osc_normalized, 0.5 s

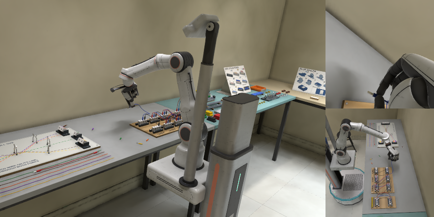R 656 -140 133, -18 -37 -91, 88 -47 2, 0, tips 24 55 155, 27 76 157, 9 64 89, -14 61 80, -31 59 72. Base. Camera -766 1263 785, 61 -73 -31, -74 -66 12

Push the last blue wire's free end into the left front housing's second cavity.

[-0.517, -0.012, 0.169, -0.466, 0.216, 0.195, 1.00, 0.000, 0.000, 0.000, 0.000, 0.000, 0.000, 0.000, 0.000, 0.000, 0.000, 0.000, 0.000, 0.000, 0.000, 0.000, 0.000, 0.000, 0.000]
